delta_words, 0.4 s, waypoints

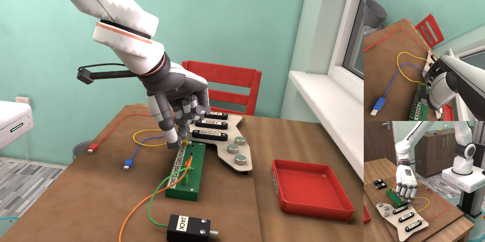R 20 304 582, 33 94 -9, 28 -1 96, 0, tips 25 51 155, 26 80 157, 9 64 90, -15 61 80, -31 59 73. Base. Camera 1106, 2 40 92, 100 -6 0

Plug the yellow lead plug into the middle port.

R right 0 open 3t500498500i500502500m500500500r500500499l501500500 B500500500
